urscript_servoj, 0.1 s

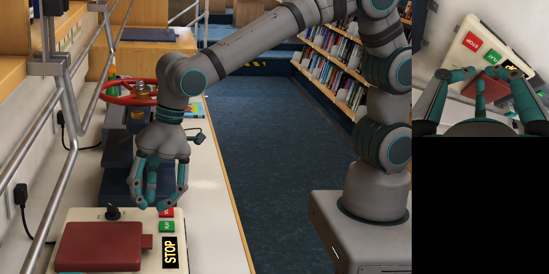R joints -16 4 14 100 4 50 -84, 563 100 129, 18 11 -98, -13 99 8, 25, tips 0 -23 178, 19 11 179, -19 11 179. Camera 556 1135 663, -9 -93 -35, -100 8 4
servoj([-0.2777, 0.0640, 0.2509, 1.7495, 0.0701, 0.8734, -1.4590])
rq_move(221)
set_thumb([0.000, -0.023, 0.178])
set_index([0.019, 0.011, 0.179])
set_middle([-0.019, 0.011, 0.179])

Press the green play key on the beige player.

servoj([-0.3415, 0.0567, 0.2628, 1.7801, -0.0063, 0.9047, -1.3552])
rq_move(234)
set_thumb([0.000, -0.019, 0.179])
set_index([0.014, 0.009, 0.179])
set_middle([-0.014, 0.008, 0.179])
